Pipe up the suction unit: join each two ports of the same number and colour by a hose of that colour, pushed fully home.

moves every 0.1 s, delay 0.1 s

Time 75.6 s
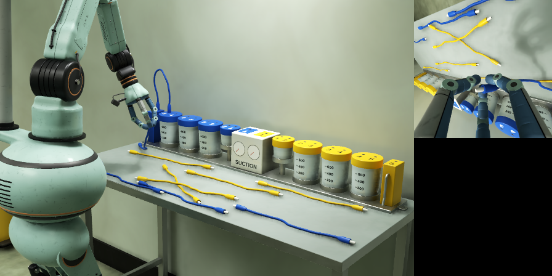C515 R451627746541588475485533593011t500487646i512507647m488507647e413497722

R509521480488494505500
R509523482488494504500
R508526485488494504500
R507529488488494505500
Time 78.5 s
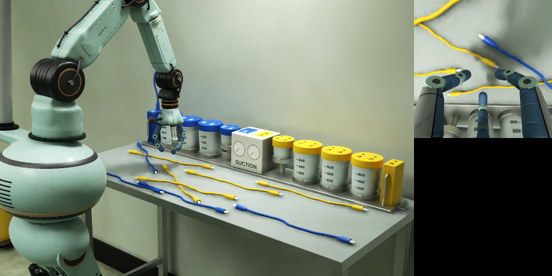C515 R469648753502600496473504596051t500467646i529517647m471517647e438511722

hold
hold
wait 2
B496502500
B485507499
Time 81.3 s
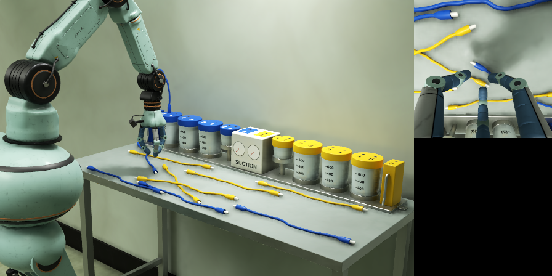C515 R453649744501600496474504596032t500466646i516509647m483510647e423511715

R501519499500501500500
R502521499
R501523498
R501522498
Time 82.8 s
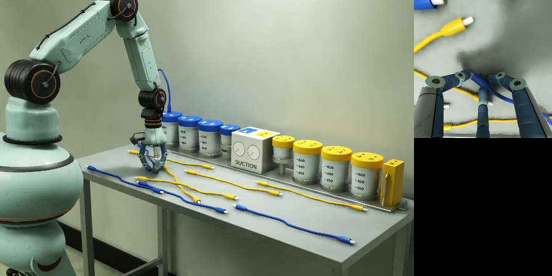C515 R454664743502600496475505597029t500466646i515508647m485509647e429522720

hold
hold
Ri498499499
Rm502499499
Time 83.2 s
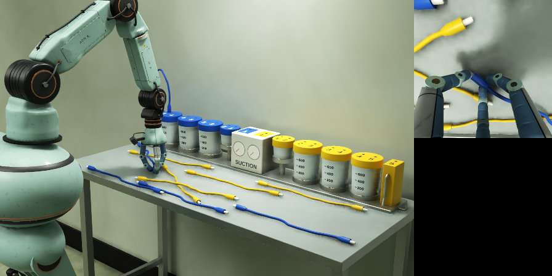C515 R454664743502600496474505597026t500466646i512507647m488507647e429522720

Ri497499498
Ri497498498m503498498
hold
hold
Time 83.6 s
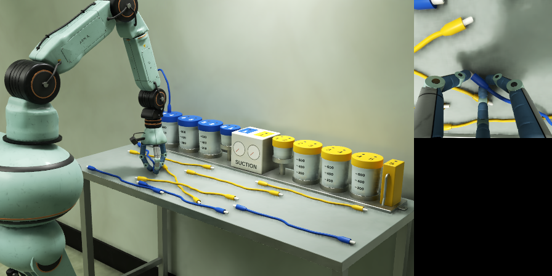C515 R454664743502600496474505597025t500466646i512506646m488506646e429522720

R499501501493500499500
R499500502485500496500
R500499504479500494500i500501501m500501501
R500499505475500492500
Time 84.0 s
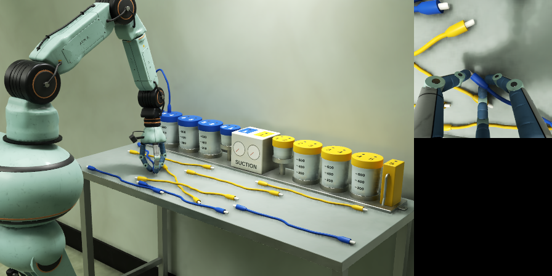C515 R454664744506597476475524594025t500466646i512506646m488506646e426526726

R500500505472500491500i500502501m501502501
R500500505470500491500
R499501505471500492500i498501500m502501500
R499501504475500493500i498499499m502499499
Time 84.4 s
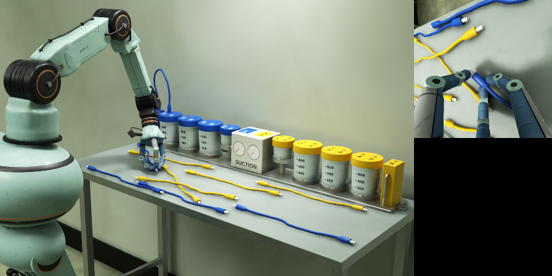C515 R454663745516577439481563575026t500466646i512508647m488508648e420543739

R499501502483500495500i499499499m501498498
R499501501493500498500m500497498
Rm499497498
Rm499499500
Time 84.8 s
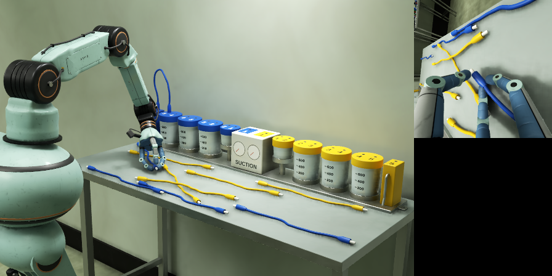C515 R454663745519566428484575564024t500466646i511507647m489505645e418553743

R500500500m499501501
hold
Rm500502501
hold
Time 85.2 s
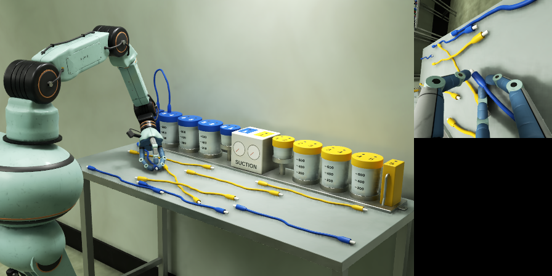C515 R454663745519566428484575564025t500466646i511507647m488506646e418552743

Rm501501501
hold
hold
hold
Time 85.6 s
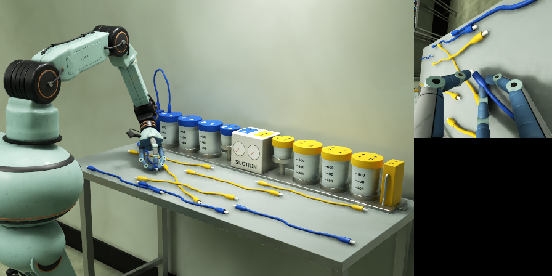C515 R454663745519566428484575564025t500466646i511507647m488507647e418552743

R499499500501500489500t500508500m500499499
R498499500503500479500t500512500
R497498500505500475500t500512500
R498497500506500475500t500512500
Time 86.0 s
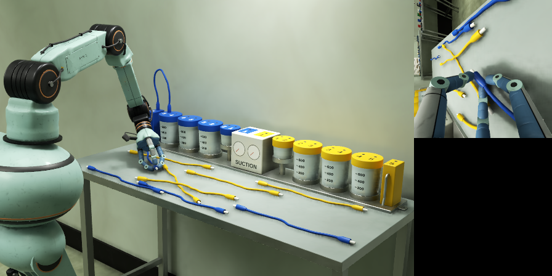C515 R454663745535562430503574567018t500477647i511507647m488507647e414551745

R499496500507500476500t500502499i496497498m505497498
R499495500506500477500t500508495i485491491m516491491
R499496500504500486500t500514491i476485483m524486483
Rt500517490i475486481m525487481
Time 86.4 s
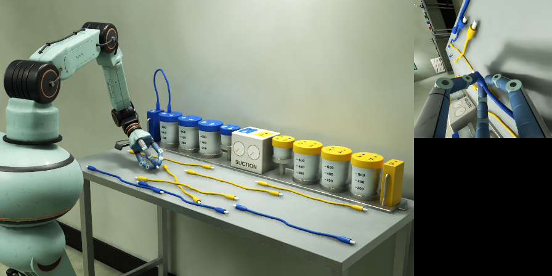C515 R454660745553554435524564573010t500481645i510505645m491504645e408550747

Rt500515492i476488482m524489483
hold
R500499500t500512494i479490485m521491486
R500497500t500509496i483492490m517494490
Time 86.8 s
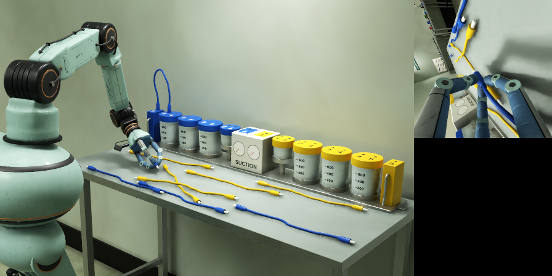C515 R454660745553554435524564573009t500482644i509505645m491503645e408550747

R500494499
R500491499i483492489
R500488500t500509496
R500487501
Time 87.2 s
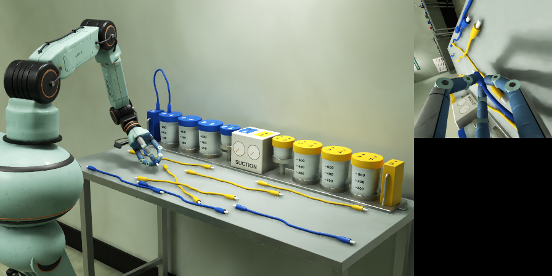C515 R454657745553554435524564573010t500482645i509505645m491504645e408546746

R500491500
hold
hold
hold
R498491503499496500500
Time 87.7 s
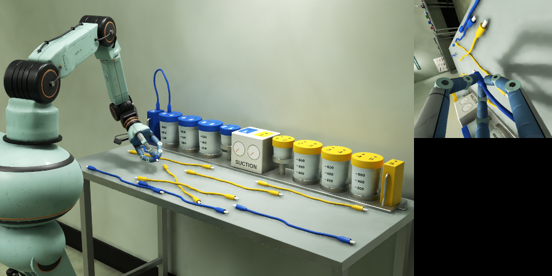C515 R454654745553554435524564573010t500481645i509505645m491504645e408544745

R496481507499492500500
R495472511505492499500
R495468513512494497500i482493489m518495490
R495469513516496495500
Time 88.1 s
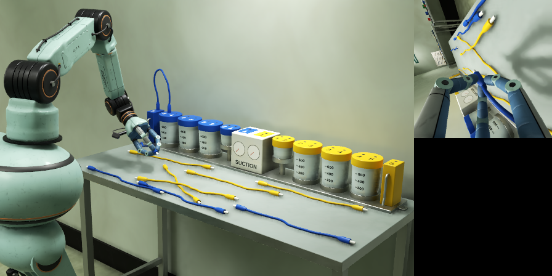C515 R452645749560556443518560578010t500481645i509505645m491504645e403532742

R495472513517498494500
R496473513517499494500
R496472513518498495500
R495472514518497498500
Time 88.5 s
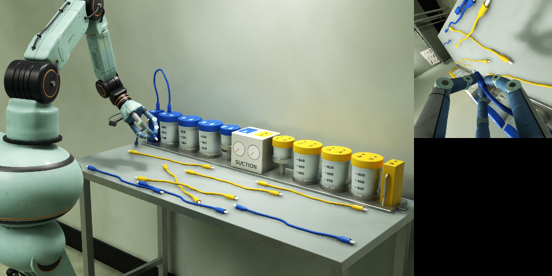C515 R451633755568563461519536591010t500482645i509505645m491504645e398517734

R495472515518497501500
R496473516517497505500
R496474517517496508500
R497475517516495510500
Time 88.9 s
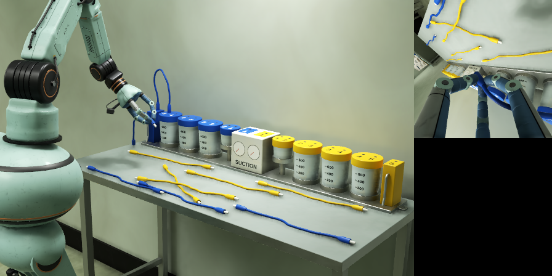C515 R449621763567573482514511598010t500482645i509505645m491504645e395503722

R497477517514495510500
R497482514511496509500t500508496i481493488m518495489
R498487510508497506500
R500493505504498503500
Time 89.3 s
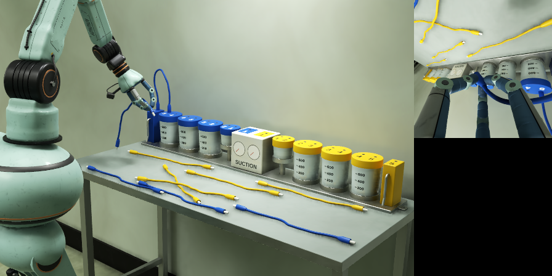C515 R447612770557582502507493600010t500482645i509505645m491504645e395496712

R500498502502499502500
hold
hold
hold
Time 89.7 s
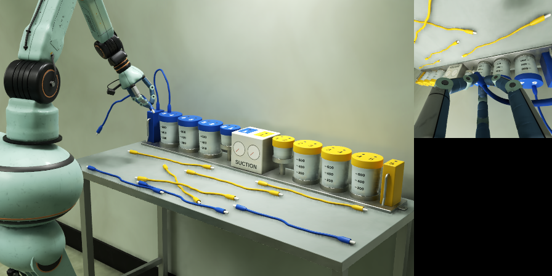C515 R447611771555583505506490599010t500482644i509505645m492504645e395495711

hold
hold
hold
B505503500
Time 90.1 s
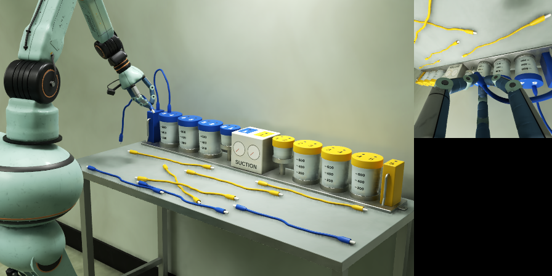C515 R447611771555583505506490599010t500482644i509505645m492504645e395495711

Rt500507497i480492487 B517509500
B530515500
R501502505 B537519500
B533517500
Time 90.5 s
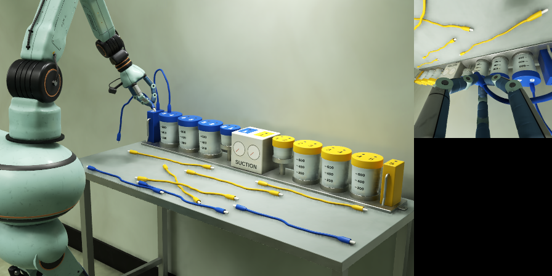C515 R449611780555583505506490599010t500482645i509505645m492504645e398495723

Rm518495489 B522511500
hold
hold
hold
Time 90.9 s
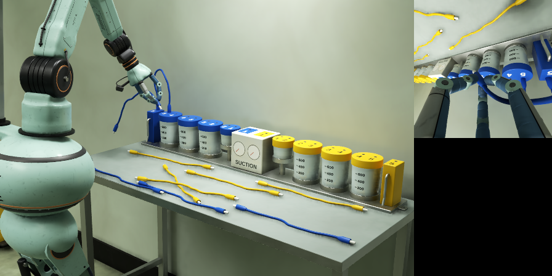C515 R452611789555583504506491599010t500482645i509505645m492504645e400495729

hold
hold
Ri479492486
hold
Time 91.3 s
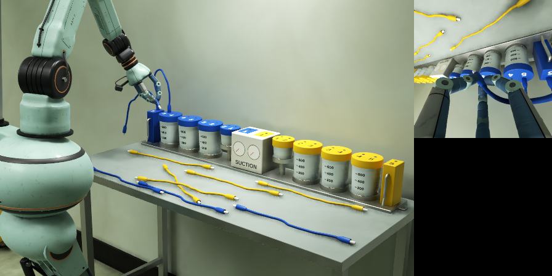C515 R452611788555583505506490599010t500482645i509505645m492504645e399495729

hold
hold
Rt500507497
hold
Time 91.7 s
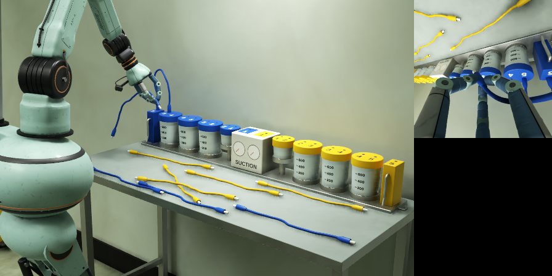C515 R452611788555583505506490599010t500481645i509505645m492504645e399495729

hold
Rt500506497
R502500501501498501500
R506500503502495504500
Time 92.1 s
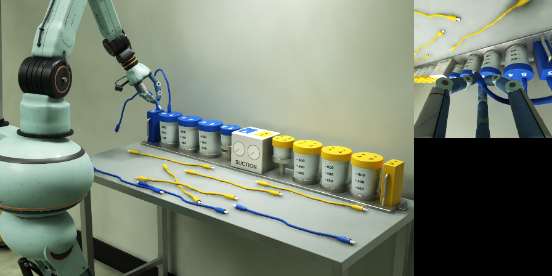C515 R452611788555583505505490599010t500481645i509505645m492504645e400495728

R511501505503492508500
R514501507504489510500
R515501508505487511500
R516501508506487511500
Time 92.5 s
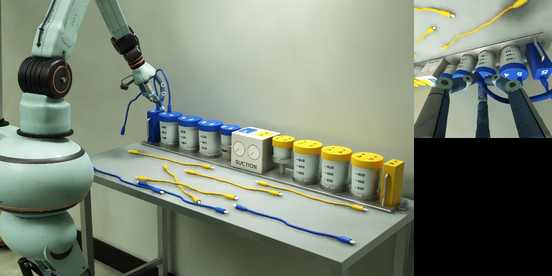C515 R456612791543589516493486599010t500481644i509505645m492504645e405494725

R517501508506487511500
R518501508505487510500i478492486
R517501508505487510500t500506498
R517502509506487511500i478492485
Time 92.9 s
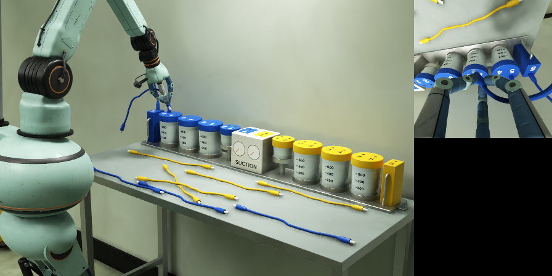C515 R463612795525592530478476594010t500481644i509505645m492504645e413496723

R517502510506486511500
R516502511505486510500
R516502511504485510500t500512495i487489491m514491491
R516503512504484509500
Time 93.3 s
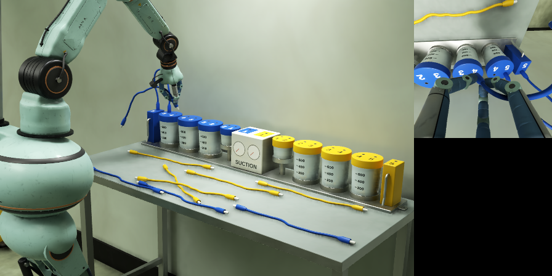C515 R470613799503592539464464586007t500480645i505506644m494504644e423503725

R516504512503484508500
R515505511502484507500i487490491m511496494
R515505512502484507500t500503499i492494495m506501498
R515506512501484506500t500497504i507503503m491510506
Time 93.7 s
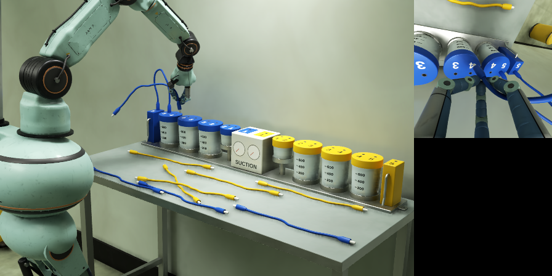C515 R476615804482589541449456574001t500486643i505504644m497497641e434515729

R513506511501486505500t500498503
R510504509501489504500t500500502
R507502505500493503500t500502499i496497498m503499499
R503501502500497501500t500506496i489493494m511494494
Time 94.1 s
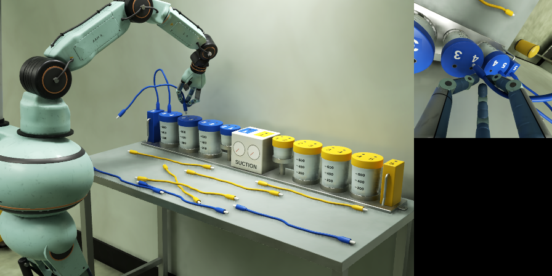C515 R481617809469587537439451563011t500484646i511507647m490506646e441527733

Rt500505497i489494495m511494495
Ri493496497m506497497
R500500500t500497503i505505502m494505503
Rt500498503i506506503m493506503
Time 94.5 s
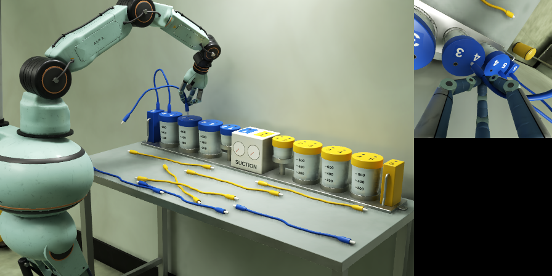C515 R482617809468587537438451562001t500488644i507502645m495501644e442527734

Ri506506502m494505502
Ri504504501
hold
hold
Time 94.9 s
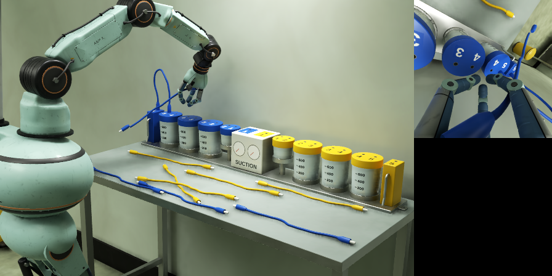C515 R482617809468587537438451562013t500486647i513508647m488507646e442527734

Ri499500500
Ri499499500
Ri498499500
hold
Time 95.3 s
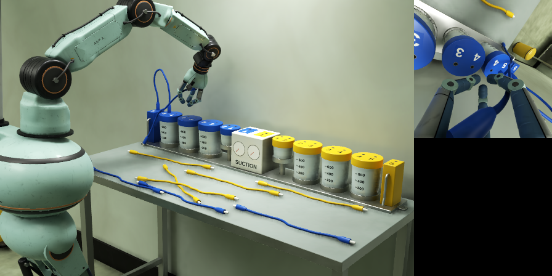C515 R482617809468587537438451562013t500486647i513508647m488507646e442527734

Ri498499500
hold
Ri499499499
hold
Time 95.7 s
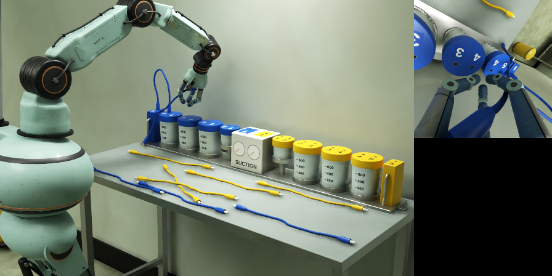C515 R482617809468587537438451562012t500486647i512507647m488507646e442527734

hold
hold
R494499493
R487498485
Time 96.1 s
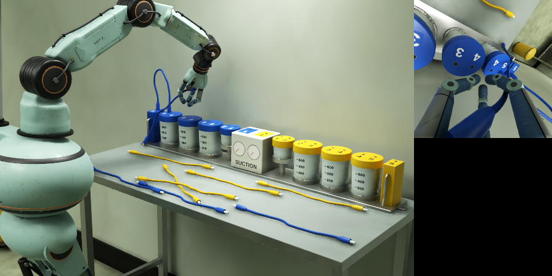C515 R481617808468587537438451562011t500486647i511507646m488507646e441526733

R482497478
R479497475
R477497474
R478498475
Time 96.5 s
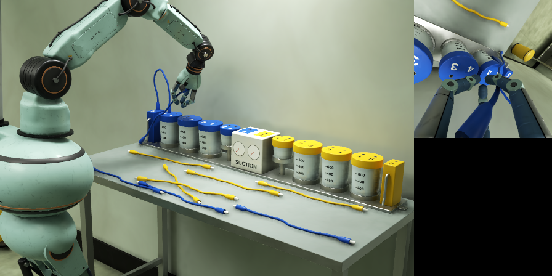C515 R473616799468587537438451562011t500486647i511507646m488507646e436514727

R479499474498500500500
R480501473497500498500
R481505474495500497500
R482509473493501496500
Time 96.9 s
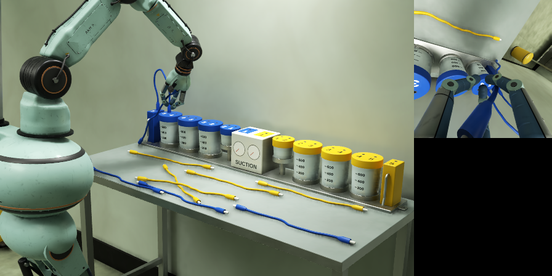C515 R464616788470589535438454563011t500486647i511507646m488507646e430505722

R486513475492501494500
R489516476490501492500
R491518478488502491500
R494519480488502491500
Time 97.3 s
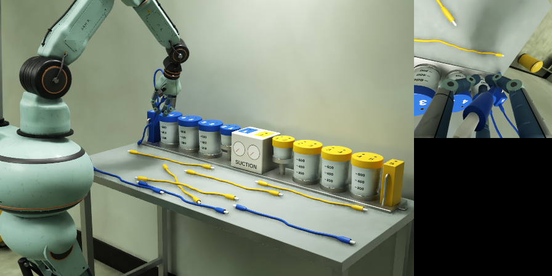C515 R458623776480595523436469570011t500486647i511507646m488507646e424501721

R495518482489502491500
R495519482489502491500
R495519482489502491500
R495519482488502492500
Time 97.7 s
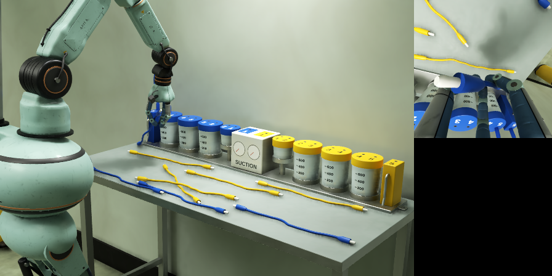C515 R456631768493599507435490576011t500486647i511507646m488507646e422502724

R494519482488502491500
R495519482489502491500
R496519482489502491500
R497519481489502491500
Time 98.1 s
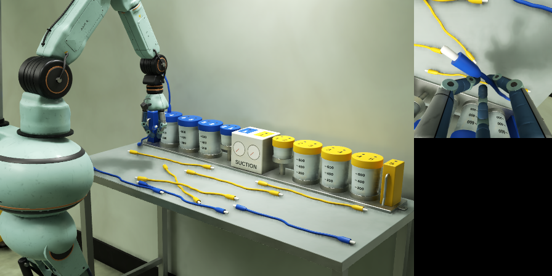C515 R454640759506599490438511577011t500486647i511507646m488507646e421505730

R499518481489502491500
R500517480488502491500
R502517480488502491500
R503517480489502491500
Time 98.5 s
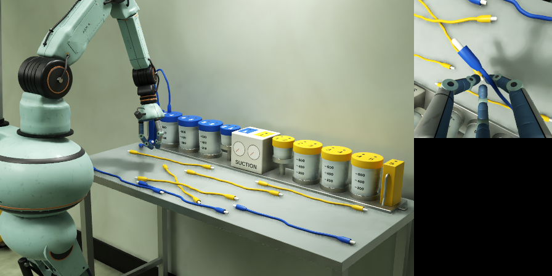C515 R454647750518595473443532575011t500486647i511507646m488507646e421511737

R505516479489502491500
R506515480489502491500
R507515480489502491500
R507515481489502491500
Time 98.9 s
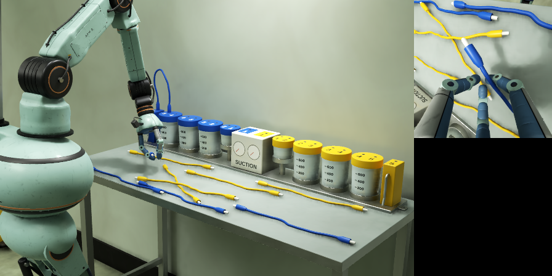C515 R457654741529586457450551570011t500486647i511507646m488507646e424520744

R505512484491502492500
R503509488494501494500
R502504494497500497500
hold
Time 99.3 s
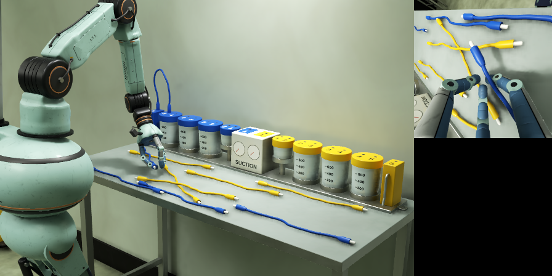C515 R459659734536577447458564564011t500486647i511507646m488507646e425527748

R500500500
hold
hold
R502500501500506500500t500488499i511506500m490506500
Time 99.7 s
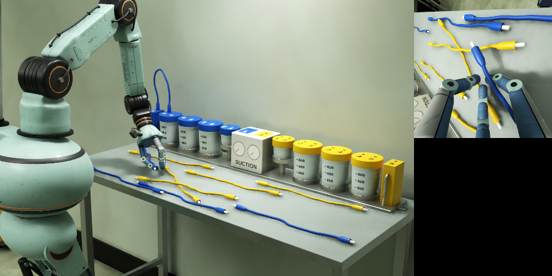C515 R459659734536577447458564564011t500486647i511507646m488507646e425527748

R505500502500511500500t500481499i518510500m483510500
R507500502500513500500t500483500
R506500502500513500500
R504500502500510501500
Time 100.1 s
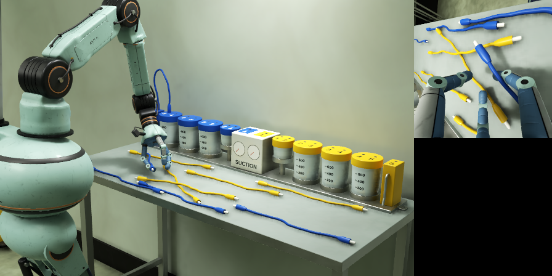C515 R461659735526577441470564571048t500468647i528516646m473516646e428529747

R503500501500507500500
R502500501500504500500
hold
R500500500
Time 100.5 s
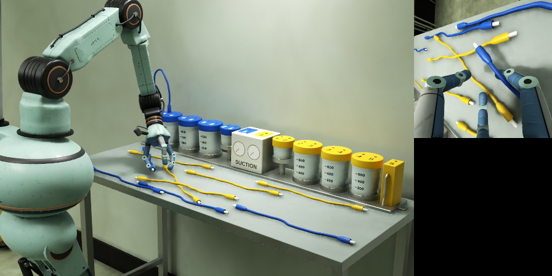C515 R462659735521577440475564573051t500467647i529517646m471517646e430530746

hold
R500499499503500501500
R501498498506500502500
R502497496510500503500
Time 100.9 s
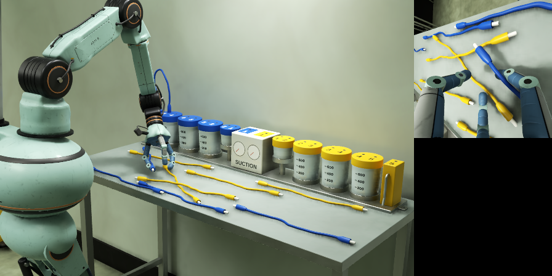C515 R462659735520580443474561575051t500467647i529517646m471517646e430528745

R502497495513501505500
R501497495515501505500
R501497495515501505500
R501495496514501506500
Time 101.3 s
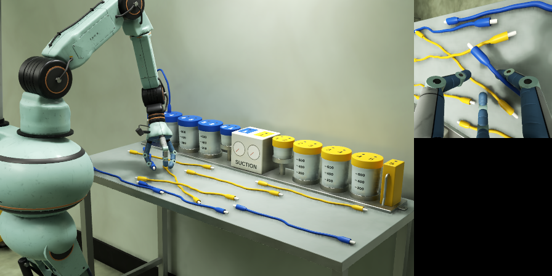C515 R462658733514591461471541586051t500467647i529517646m471517646e433519736

R502493497514501505500
R502491498514501505500
R502488499515501505500
R504486501515501505500
